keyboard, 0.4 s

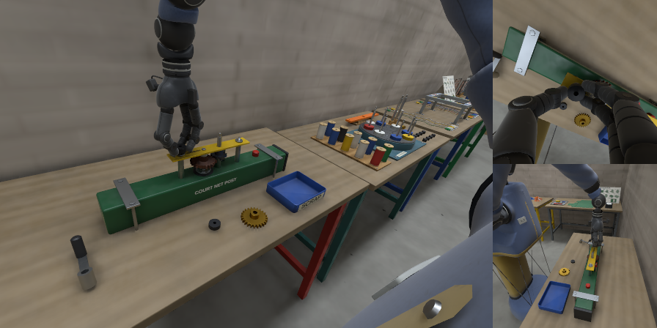R -141 290 547, 0 100 0, 45 0 89, 21, tips 0 -23 176, 15 21 178, -15 20 177. Camera 472, 6 51 86, 99 -11 0

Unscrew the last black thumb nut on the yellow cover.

> d1 q20 thumb 0 -13 4 index 0 11 4 middle 0 9 2
